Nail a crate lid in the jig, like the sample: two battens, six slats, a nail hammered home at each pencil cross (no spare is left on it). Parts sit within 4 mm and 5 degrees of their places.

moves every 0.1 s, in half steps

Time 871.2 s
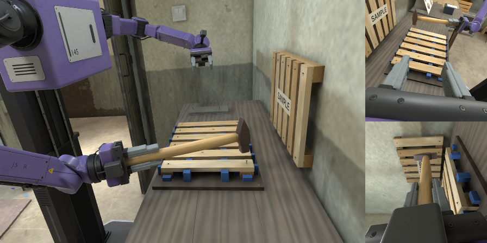C521 R486575377598501518502599486026e398513316 L522539495496537407400500504059e449491573

R471396492506498463500e483460486
R436316488509500444500e469420471
R448338494509500448500e477436477
Re493480493
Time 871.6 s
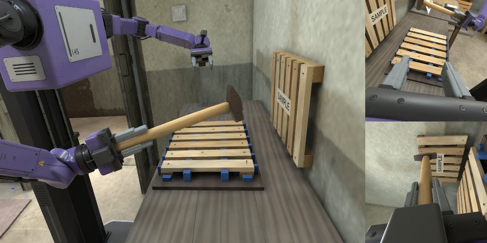C521 R479554376596477519525596490025e396507315 L521539495496537407400500505059e449491573

hold
hold
hold
hold
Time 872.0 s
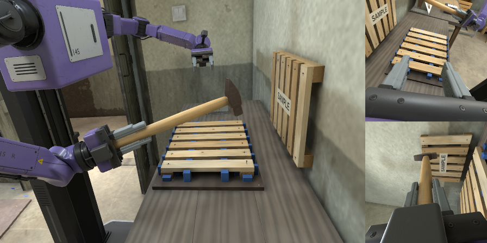C521 R479553375595477519525596491025e396506314 L522539495496537407400500505059e449491573

hold
hold
R503496495512498496500
R504498491521498497500
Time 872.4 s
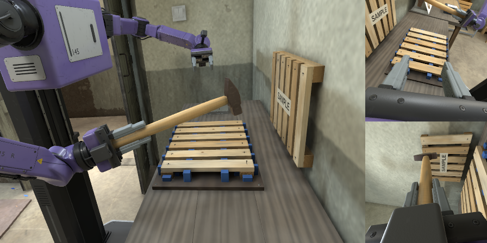C521 R479553375595476518525597493025e396506314 L522539495496537407400500504059e449491573

R503496492521498497500
R507520497512500503500
R545646509497500544500e515560517
R572746518488500574500e532596531
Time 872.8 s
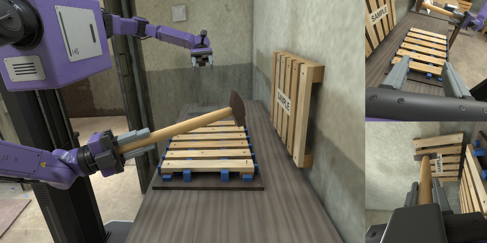C521 R482563375598487517513599498025e397508315 L522539495496537407400500504059e449491573

R535616509495500533500e513548513
R470400494508500464500e486466488
R436318488511500445500e471420471
R458366493507500454500e479450481
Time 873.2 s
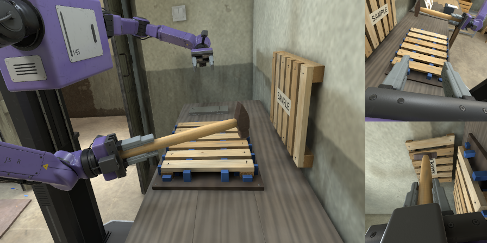C521 R481558374597482517518598499025e397509315 L522539495496537407400500505059e449491573

R519578511496500517500e509540511
R567722519488500567500e530588530
R536610508495500533500e514540512
R471398492506500463500e487462487
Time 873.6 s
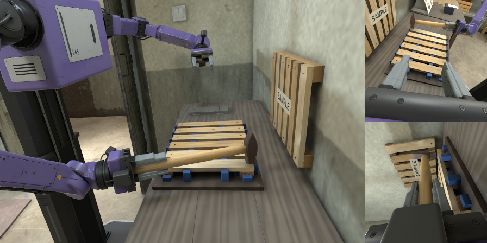C521 R487576376599498517503600497025e399517318 L522539495496537407400500504059e449491573

R436318488511498445500e470418470
R450338492509498448500
hold
R494474501502500487500
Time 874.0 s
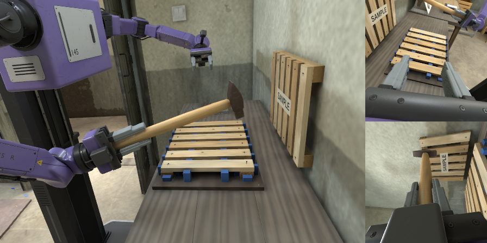C521 R479553374596476517524597500025e396507315 L521539495496537407400500504059e449491573

hold
hold
hold
hold
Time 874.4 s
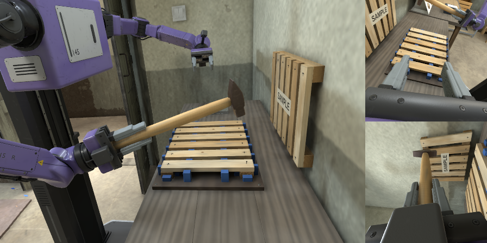C521 R479553374595476517525597500025e396507314 L522539495496537407400500505059e449491573

hold
R499498504490500493500
R499498509481498492500
R498498511481498492500
